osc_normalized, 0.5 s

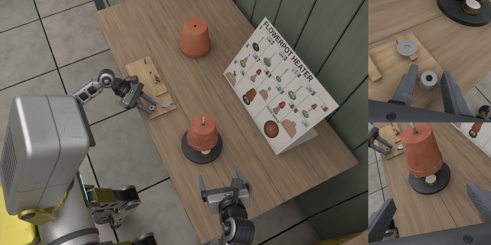R 468 -96 198, 21 79 -57, 97 -26 0, 104. L 385 312 32, 56 -56 -61, -71 -70 -1, 34. Base. Camera 290 -289 1079, 16 41 -90, 91 -42 -3

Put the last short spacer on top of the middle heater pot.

[0.000, 0.000, 0.000, 0.000, 0.000, 0.000, -0.88, 0.002, -0.001, 0.037, 0.000, 0.000, 0.000, 0.80, 0.000, 0.000, 0.000]
